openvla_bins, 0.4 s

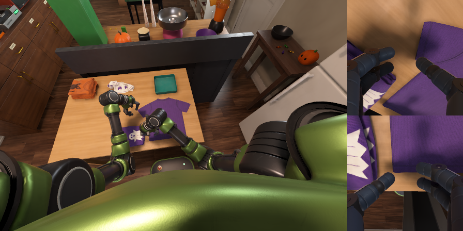R -149 120 763, -2 42 91, 97 -21 11, 29, tips 0 -23 145, 12 23 146, -12 23 146. L -284 -32 821, -1 44 90, 72 -62 31, 29, tips 0 23 145, 12 -22 146, -12 -23 147. Base. Camera 822, 0 -44 -90

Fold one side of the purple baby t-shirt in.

126 135 135 126 137 141 57 128 128 128 128 128 128 128 128 128 147 113 156 127 140 153 57 128 130 129 128 126 129 128 127 128 128 128 128
